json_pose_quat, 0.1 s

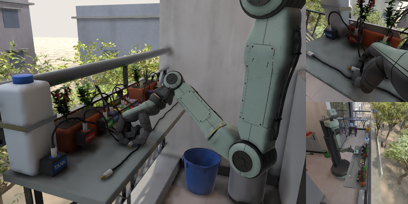R 424 143 -1, -26 41 -88, 85 53 0, 0, tips 23 42 128, 25 68 130, 8 52 83, -13 48 74. Base. Camera -155 613 371, 68 -68 -28, -70 -71 0
{"arm": {"position": [0.424, 0.143, -0.001], "rotation": [0.218, -0.470, -0.847, -0.120], "gripper": 0.000, "thumb": [0.023, 0.042, 0.128], "index": [0.025, 0.068, 0.130], "middle": [0.008, 0.052, 0.083], "ring": [-0.013, 0.048, 0.074]}, "base": [0.000, 0.000, 0.000]}

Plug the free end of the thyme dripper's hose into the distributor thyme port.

{"arm": {"position": [0.424, 0.143, -0.002], "thumb": [0.024, 0.051, 0.125], "index": [0.027, 0.058, 0.125], "middle": [0.008, 0.052, 0.079], "ring": [-0.013, 0.049, 0.071]}}
